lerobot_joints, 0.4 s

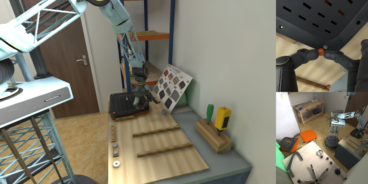R joints -57 55 20 101 -36 28 20, 268 642 72, 1 4 -100, 16 99 4, 10, tips 0 -20 158, 30 106 171, 0 14 160, -30 109 170. Torso joints 689. Base. Camera 798 -8 588, -60 68 -43, 77 64 -5
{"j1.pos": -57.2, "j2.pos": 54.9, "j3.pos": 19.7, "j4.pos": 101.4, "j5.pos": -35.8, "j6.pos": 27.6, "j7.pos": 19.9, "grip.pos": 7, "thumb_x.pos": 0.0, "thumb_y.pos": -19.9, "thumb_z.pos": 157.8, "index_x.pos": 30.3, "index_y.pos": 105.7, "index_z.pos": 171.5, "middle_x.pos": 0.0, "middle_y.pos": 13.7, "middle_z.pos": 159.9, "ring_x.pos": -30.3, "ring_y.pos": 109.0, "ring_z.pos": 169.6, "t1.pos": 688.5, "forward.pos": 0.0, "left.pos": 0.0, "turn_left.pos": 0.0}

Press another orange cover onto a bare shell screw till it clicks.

{"j1.pos": -58.1, "j2.pos": 55.4, "j3.pos": 19.8, "j4.pos": 99.9, "j5.pos": -35.5, "j6.pos": 28.2, "j7.pos": 20.2, "grip.pos": 0, "thumb_x.pos": 0.0, "thumb_y.pos": -17.0, "thumb_z.pos": 156.2, "index_x.pos": 30.3, "index_y.pos": 105.6, "index_z.pos": 171.5, "middle_x.pos": 0.0, "middle_y.pos": 8.8, "middle_z.pos": 157.5, "ring_x.pos": -30.3, "ring_y.pos": 111.3, "ring_z.pos": 167.3, "t1.pos": 688.5, "forward.pos": 0.0, "left.pos": 0.1, "turn_left.pos": 0.0}
